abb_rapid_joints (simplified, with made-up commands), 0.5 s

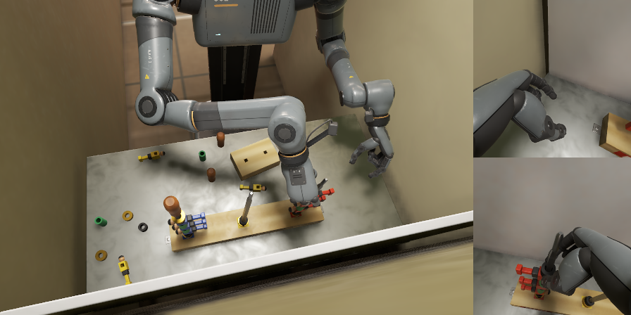R joints 53 18 -52 101 28 -84 87, 581 123 260, -3 41 -91, 99 -10 -8, 13, tips 16 24 124, 25 63 125, 6 45 63, -14 43 57. L joints -18 22 1 132 10 -71 74, 481 337 151, 38 -43 -82, -63 -77 11, 32, tips 17 -13 123, 27 -80 125, 6 -44 75, -13 -40 66. Torso joints 616. Camera 770 -117 949, -40 8 -91, 10 99 4
T_ROB_R: MoveAbsJ [53.4,18.0,-51.6,100.7,27.5,-83.9,87.1], v10, fine, tool0;
T_ROB_R: g_MoveTo 12.7;
T_ROB_R: Set_thumb [16.2,24.4,123.6];
T_ROB_R: Set_index [24.9,62.6,125.3];
T_ROB_R: Set_middle [5.6,44.7,63.5];
T_ROB_R: Set_ring [-13.6,43.0,56.8];
T_ROB_L: MoveAbsJ [-18.0,22.2,1.2,131.7,9.7,-70.7,73.9], v10, fine, tool0;
T_ROB_L: g_MoveTo 32.1;
T_ROB_L: Set_thumb [16.9,-13.0,123.4];
T_ROB_L: Set_index [26.5,-79.5,125.1];
T_ROB_L: Set_middle [5.6,-43.7,74.8];
T_ROB_L: Set_ring [-13.1,-40.4,66.4];
Set_torso [616.3];

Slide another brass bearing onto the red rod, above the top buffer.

T_ROB_R: MoveAbsJ [51.8,20.3,-49.9,104.4,27.9,-85.8,87.1], v40, fine, tool0;
T_ROB_R: g_MoveTo 33.6;
T_ROB_R: Set_thumb [16.8,9.5,123.6];
T_ROB_R: Set_index [26.2,80.9,125.3];
T_ROB_R: Set_middle [5.6,43.1,71.3];
T_ROB_R: Set_ring [-13.6,42.0,61.3];
T_ROB_L: MoveAbsJ [-18.0,22.2,1.2,131.8,9.7,-70.7,73.9], v10, fine, tool0;
T_ROB_L: g_MoveTo 32.0;
T_ROB_L: Set_thumb [17.1,-12.8,123.4];
T_ROB_L: Set_index [26.2,-79.6,125.1];
T_ROB_L: Set_middle [5.6,-43.8,74.9];
T_ROB_L: Set_ring [-13.3,-40.3,65.9];
